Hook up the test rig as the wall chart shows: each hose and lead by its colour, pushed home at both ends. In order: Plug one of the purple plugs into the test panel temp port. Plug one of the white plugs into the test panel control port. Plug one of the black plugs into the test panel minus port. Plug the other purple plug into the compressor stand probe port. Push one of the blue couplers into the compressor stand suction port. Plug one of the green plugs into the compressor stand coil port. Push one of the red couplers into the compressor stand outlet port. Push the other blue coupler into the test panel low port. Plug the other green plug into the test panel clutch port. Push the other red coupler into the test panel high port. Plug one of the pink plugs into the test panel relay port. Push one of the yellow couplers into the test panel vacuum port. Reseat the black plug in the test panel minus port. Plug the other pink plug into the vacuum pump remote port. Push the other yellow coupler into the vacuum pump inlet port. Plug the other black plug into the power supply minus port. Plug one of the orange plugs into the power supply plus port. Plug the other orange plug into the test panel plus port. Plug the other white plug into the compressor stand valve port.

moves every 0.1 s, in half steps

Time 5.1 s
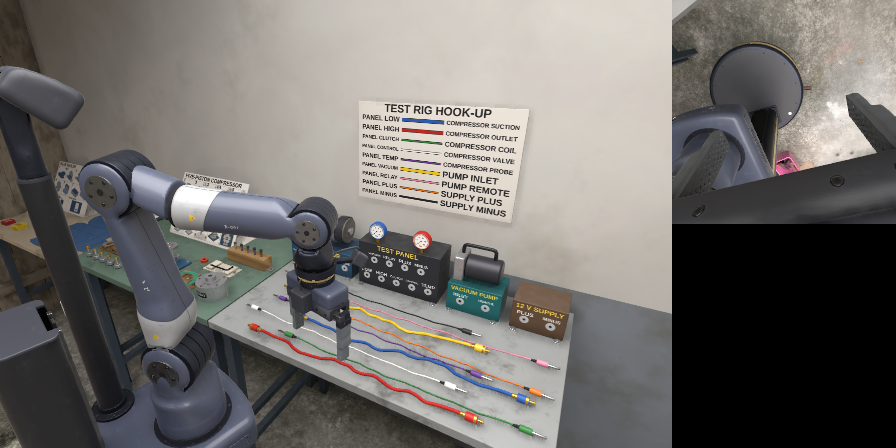C525 R489626395500600500569500427110e407553414

hold
R500504500
R500516500e500516500
R500530500e500534500
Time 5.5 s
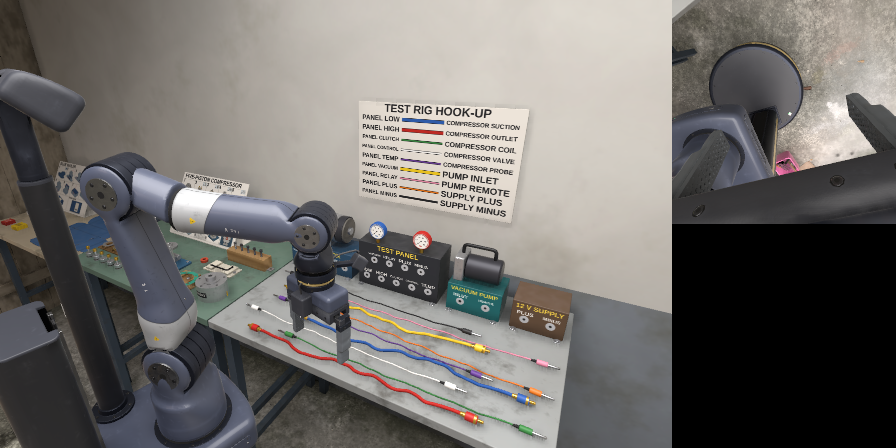C525 R488628395500600500569500427110e407555413

R500544500e500542500
R500552500e503542500
R500550500e503542500
R500544500e500542500
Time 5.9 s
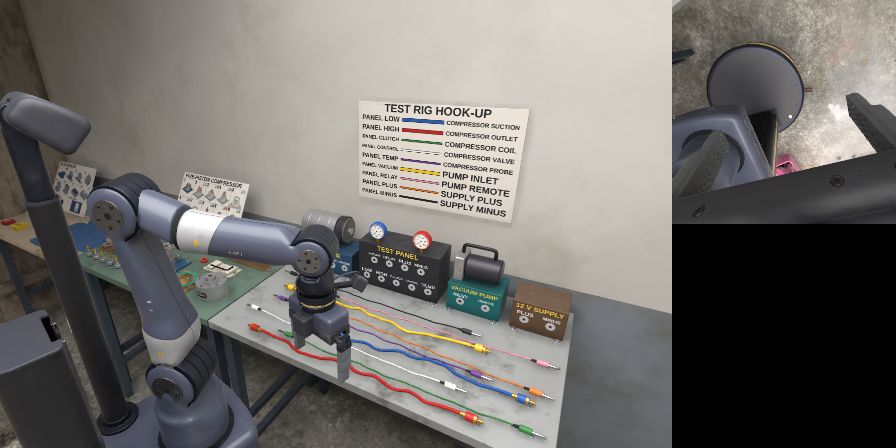C525 R488639395500600500569500427110e407564413

R500538500e500540500
R500540500e500540500
R501538501e500540500
R500538500e500540500
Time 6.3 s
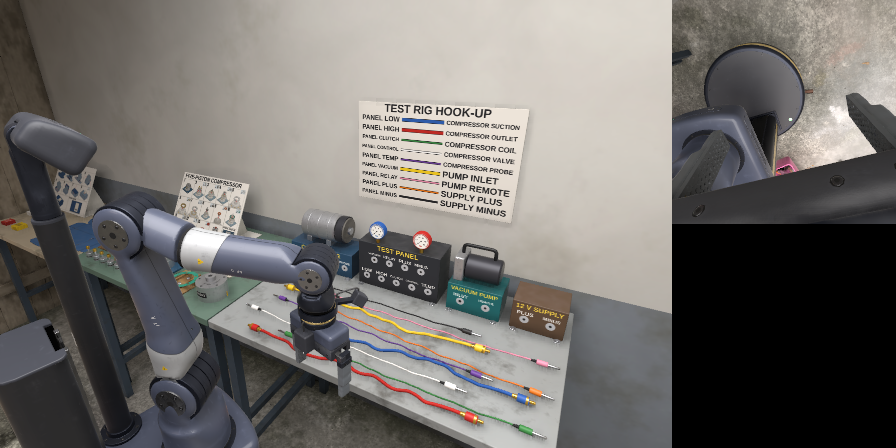C525 R489647395500600500569500427110e407572413

R500538500e500540500
R500530500e499540501
R500516500e499530501
hold
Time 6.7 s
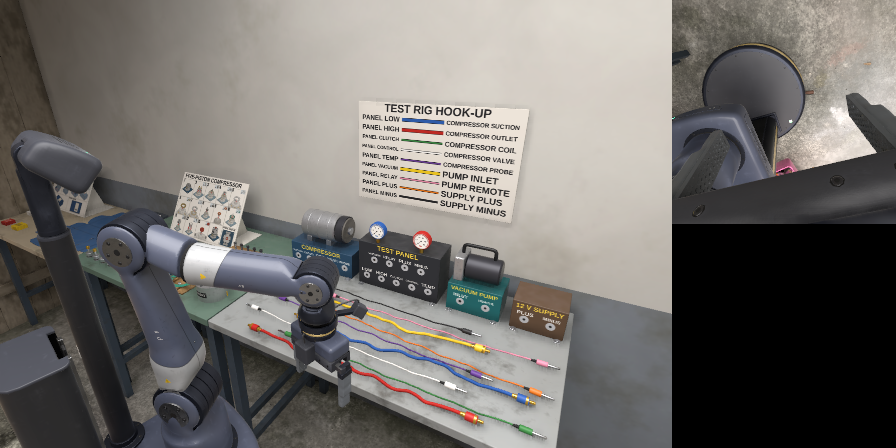C525 R488653395500600500569500427110e407580414

hold
R501500499
hold
hold
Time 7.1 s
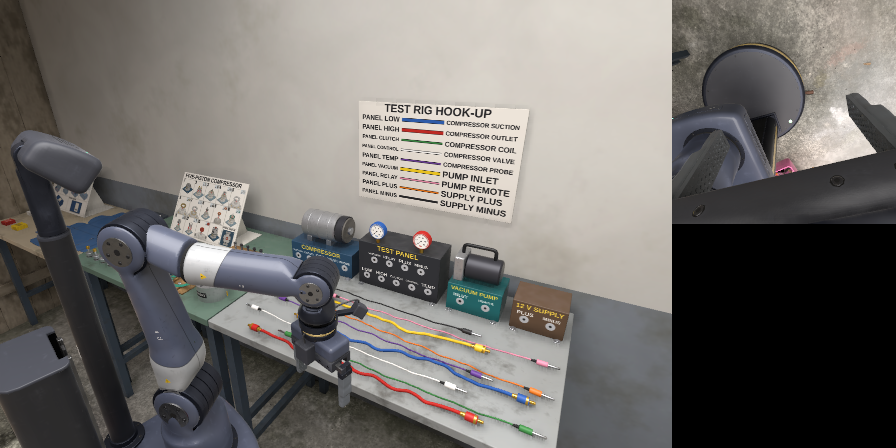C525 R489653395500600500569500427110e407580414

B503497503
B510489509
B520480516
B529472523
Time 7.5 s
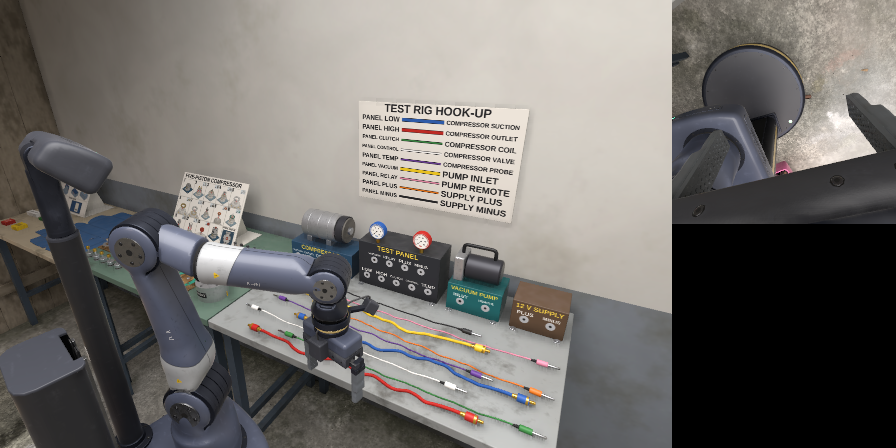C525 R497652398500600500571500430110e413581413

B536465530
B540460534
B544457537
B546456537
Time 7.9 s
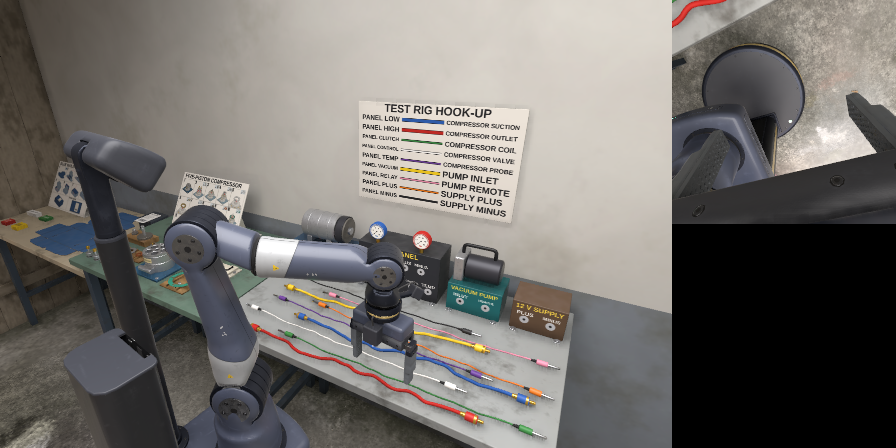C525 R521652409500600499578500437110e435581415

B544456538
B539458534
B534466528
R495498504 B528473523
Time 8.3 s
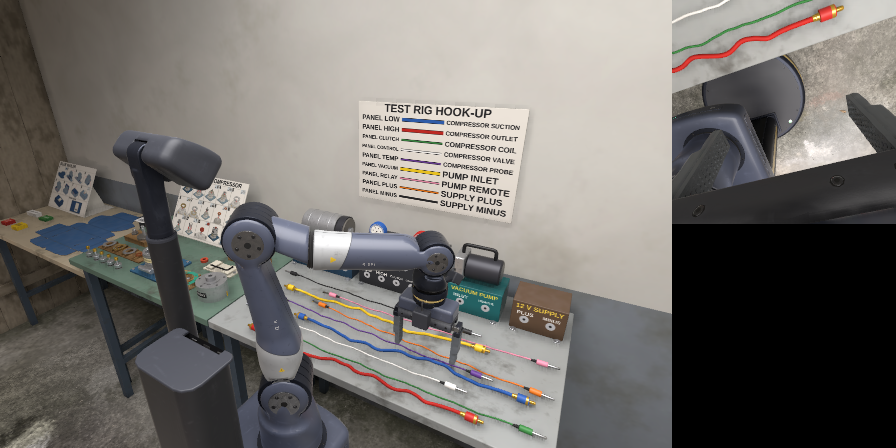C525 R542653418500600500583500444110e458580417

B519482516
B509492508
hold
hold
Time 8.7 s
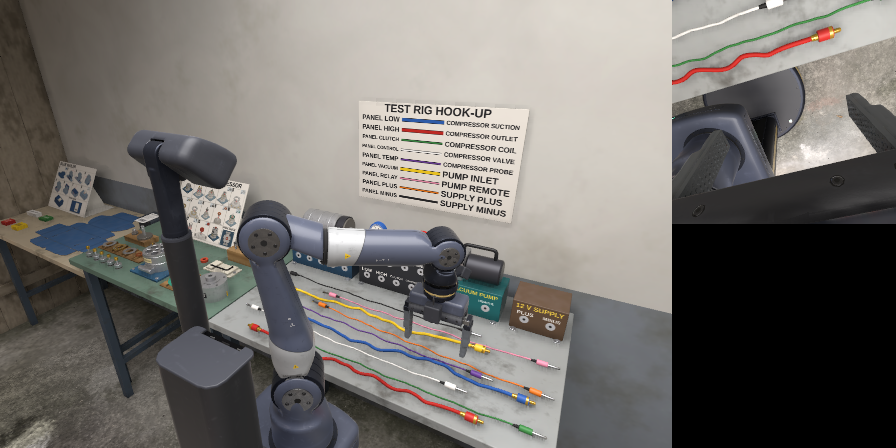C525 R548653422500600500585500447110e465580419

hold
hold
R506504510502508499460
R511510521505518497460
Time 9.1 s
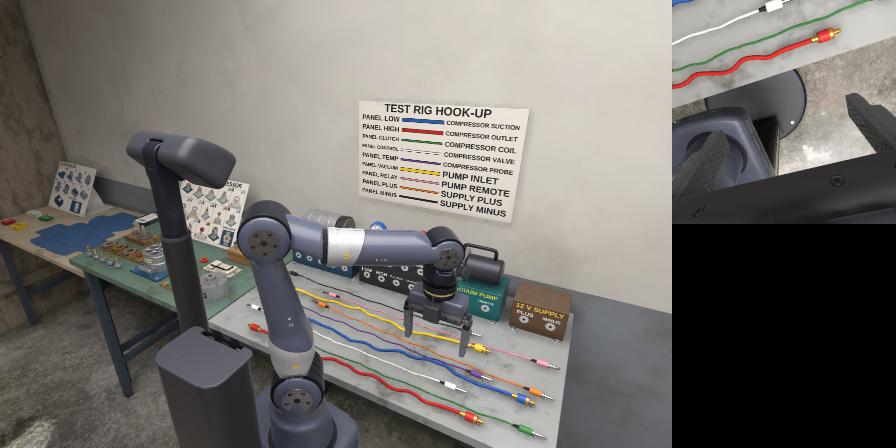C525 R549653424500600501583500443105e465580419

R516516532508526495460
R522518538507532493460
R525518543509536492460
R525520543509536492460
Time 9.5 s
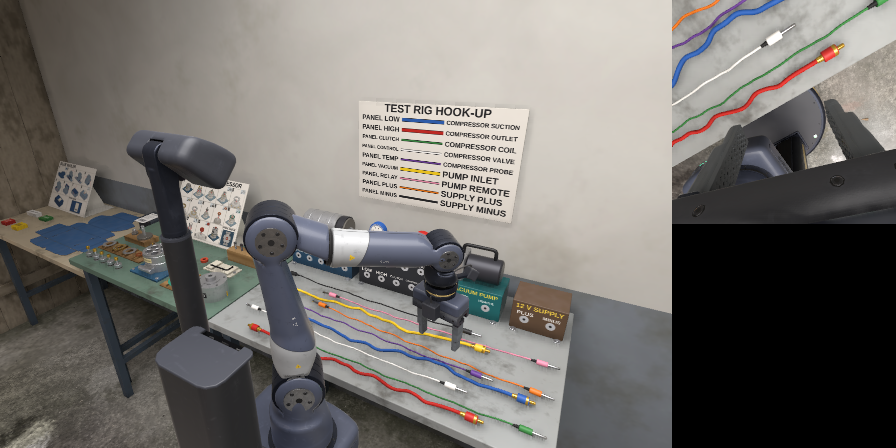C525 R553657431506600505569500427073e467580419

R524522541508534490460
R526522540508536490465
R525522539508536490500
R527524538507536488500
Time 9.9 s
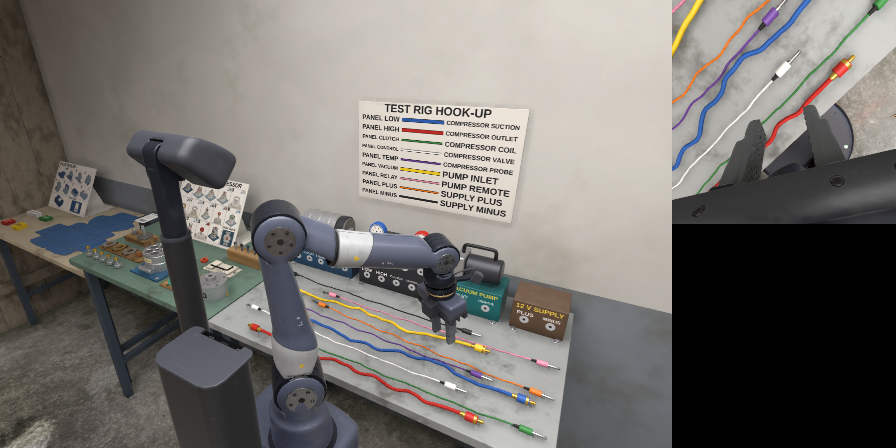C525 R559662440514599508547500412037e470580419

R528524537504534488500
R528526537504534488500
R527528535504536488500
R526528533504536488500
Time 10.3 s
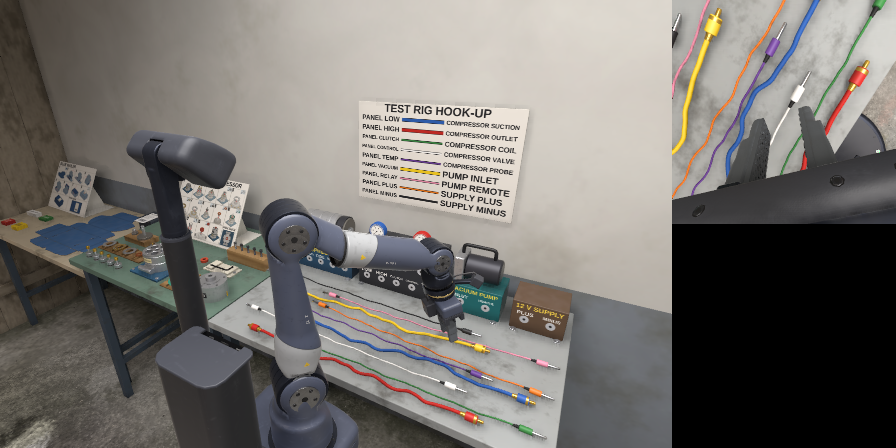C525 R565668448525597505522499402029e475580420

R527530530502534489500
R527534528502534489500
R527536528501536487500
R528536525501536487500
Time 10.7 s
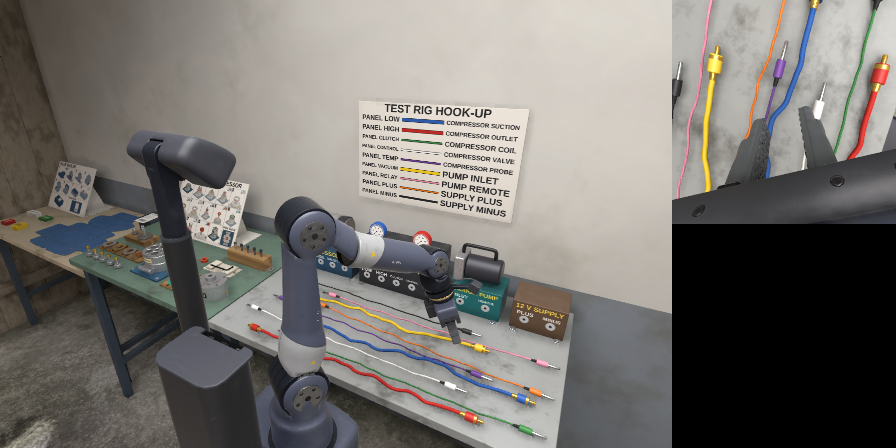C525 R572676455535594497492500400029e482581424

R527538520500536488500
R527540516498536489500
R526544514497536488500
R525544510497536488500
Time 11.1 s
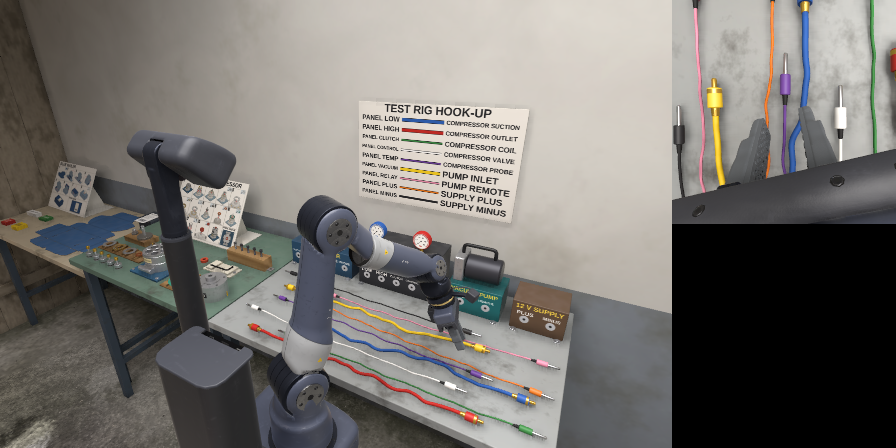C525 R577685458540590485466500406029e493583431

R522544505497536488500
R522544500495534489500
R517540496497526492500
R513534494500516496500
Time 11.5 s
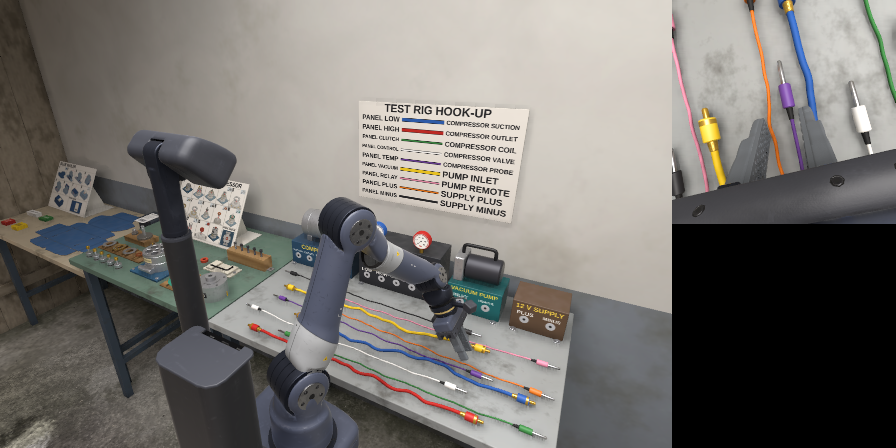C525 R582694458542587473446500416029e503587439

R507518496
R502506499499502498500
R499498498
hold
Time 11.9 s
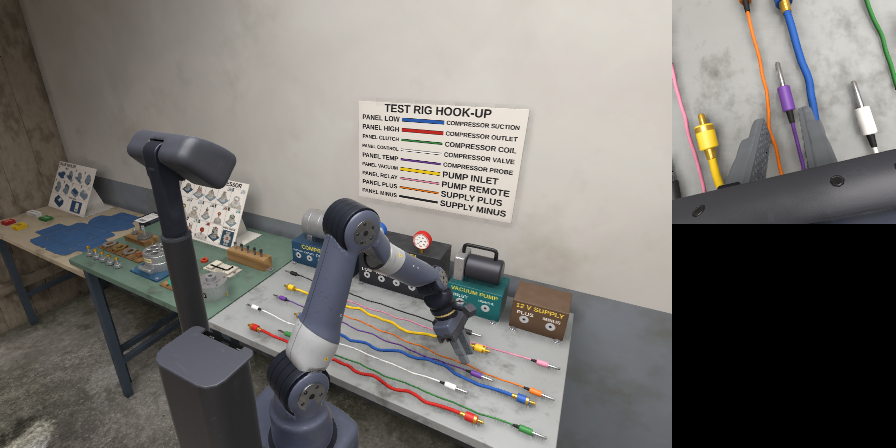C525 R582696458542586472444500417029e505588440

hold
hold
R508518490501500502489
R517536482501502502500
R519538481
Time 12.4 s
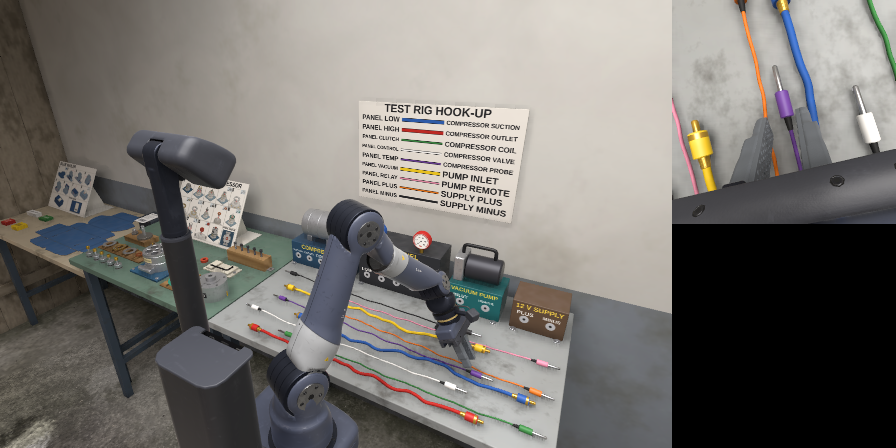C525 R584700456541587472444500417019e508590441

R514528489
R509522492
R507516493
R504510495
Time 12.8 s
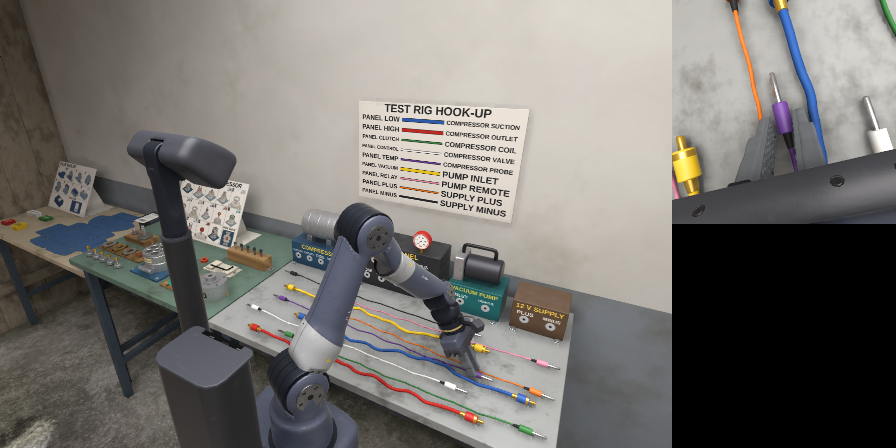C525 R587705454541587472444500417018e512592442

R503506498
hold
R502502499
R499500498500500500482
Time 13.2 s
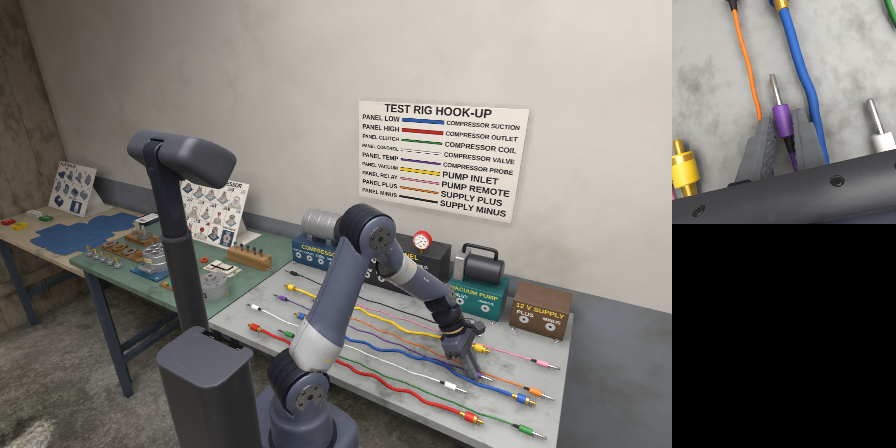C525 R587706454541587472444500417018e513592442

R499500498
hold
hold
hold
hold
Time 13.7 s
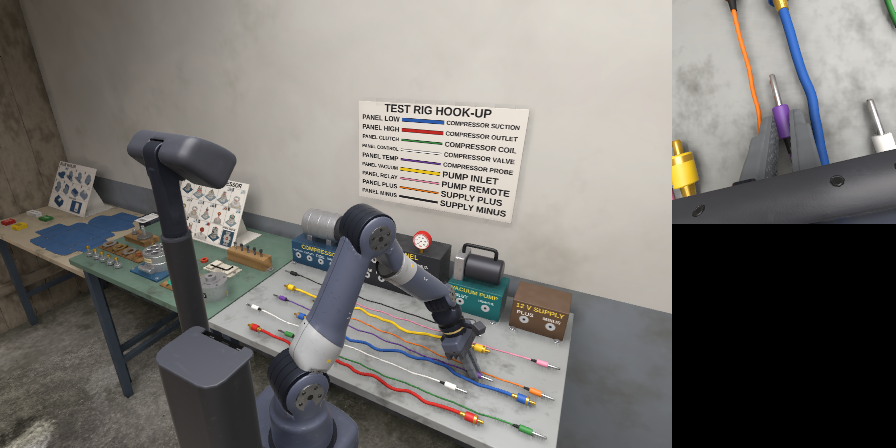C525 R587706454541587472444500417013e513592442

R498476501500498500500
R496454505500492500500
R491442513500480500500
R485440521500470500500
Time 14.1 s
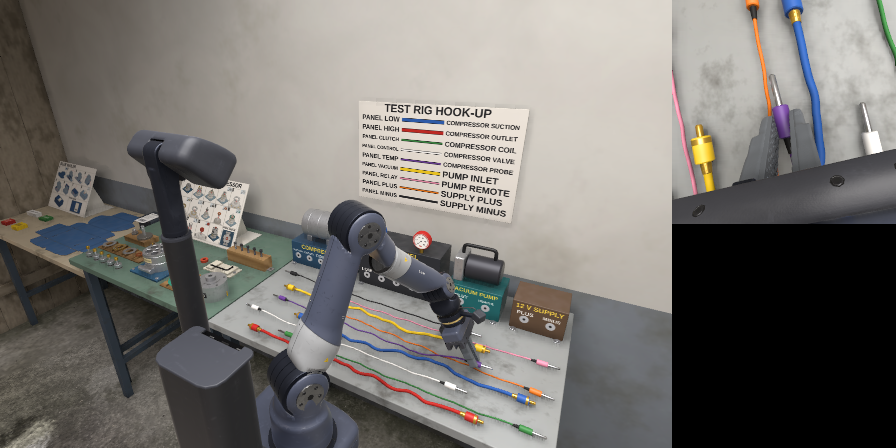C525 R586697456544587476453500412013e507589439

R480446532500464500500
R476452540500462500500
R472464549500464500500
R470472553500464500500
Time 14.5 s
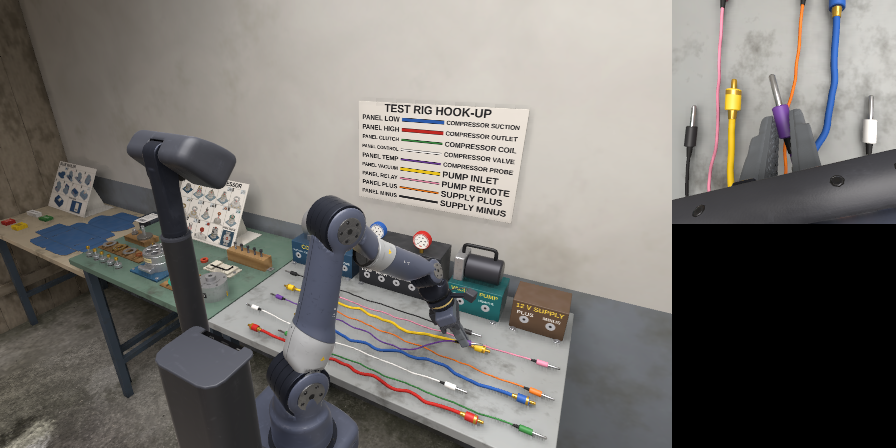C525 R581687465549587489479500402013e497585435

R470480557500464500500
R469486558500464500500
R470494560501462502500
R471496562503462501500
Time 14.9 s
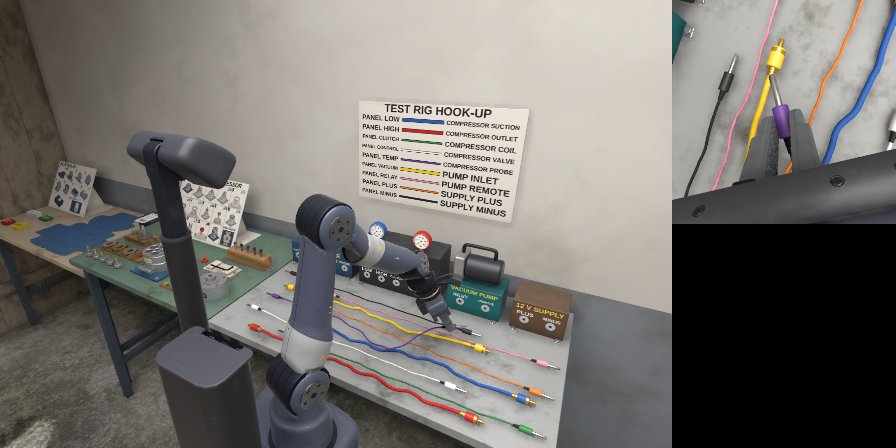C525 R574685478549587503506500400013e492583434

R472500561502464499500
R472504561500464500500
R473508562501462502500
R475510561501462502500
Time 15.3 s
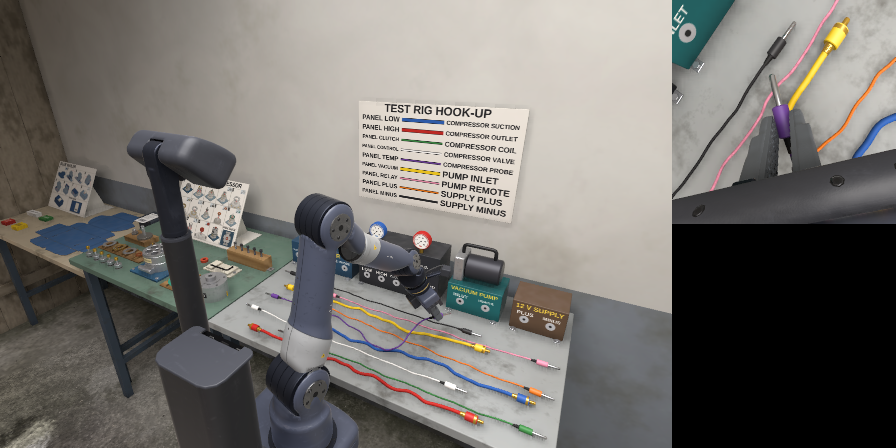C525 R568686492547587517534500406013e491583436

R478512562500462500500
R479514563500464500500
R481516562500464500500
R483518563500464500500
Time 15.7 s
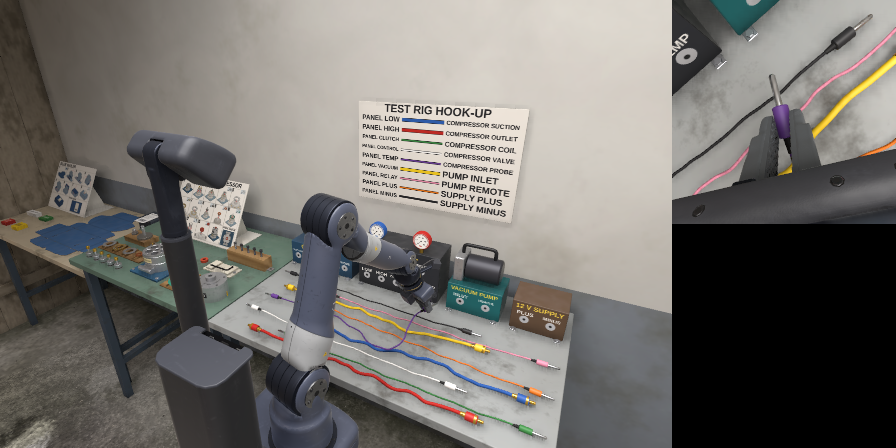C525 R564690506540587528558499419013e494585440

R489520564503462501500
R492522562503462501500
R498524560500462500500
R505524559500464500500
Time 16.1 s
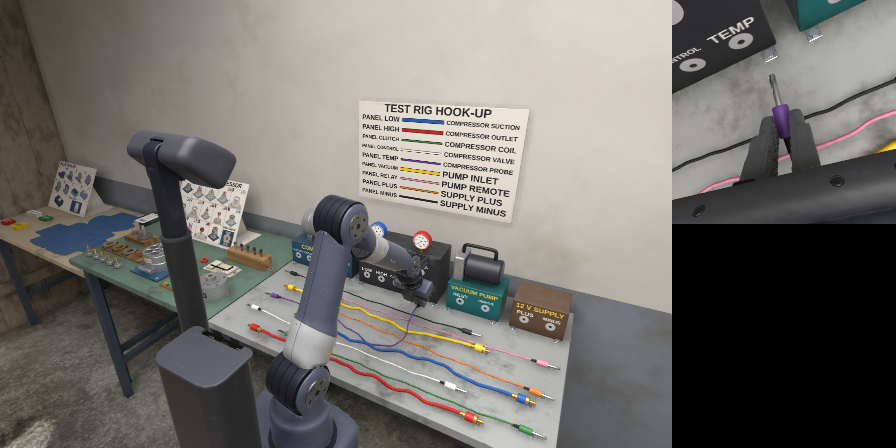C525 R563694518532587537576500435013e499589448

R510522548500474500500
R513518535500482500500
R506508517
hold
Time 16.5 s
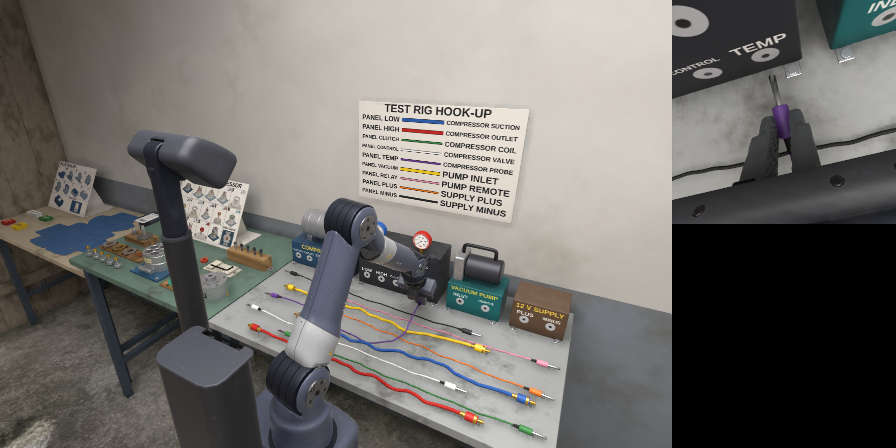C525 R565698526526587542585500447013e505593454

R499498498502500499500
hold
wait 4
R499498498
hold
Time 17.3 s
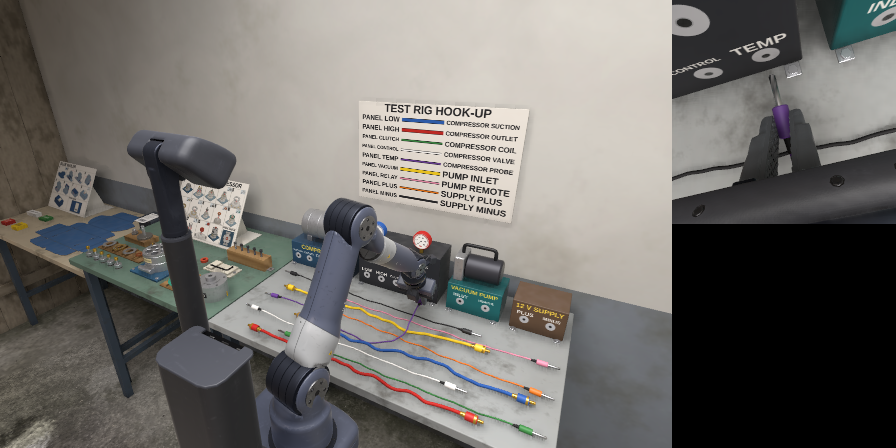C525 R565698526526587542585500447013e505593453

hold
hold
R501498502
R503498505
R504500507498500501500
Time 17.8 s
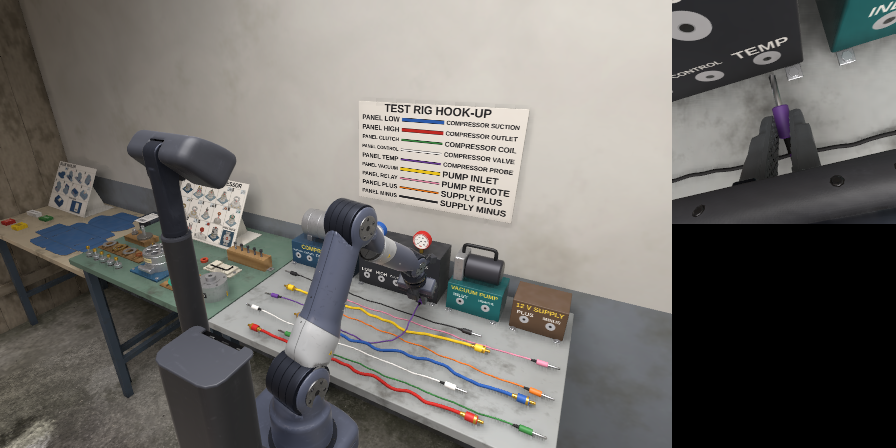C525 R565698527526587542585500447013e505593454

R504500507
R504498507
R504498507
R504498507
